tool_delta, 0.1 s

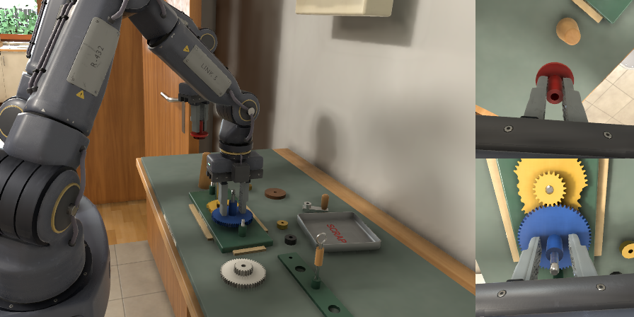R 8 389 812, 0 100 0, 94 0 34, 32. L -91 282 1086, 0 100 0, -64 0 -77, 17. Base. Camera 1330, 2 32 95, 100 -5 0

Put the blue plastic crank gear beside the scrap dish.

R500500500500500500496 L500500500500500500494
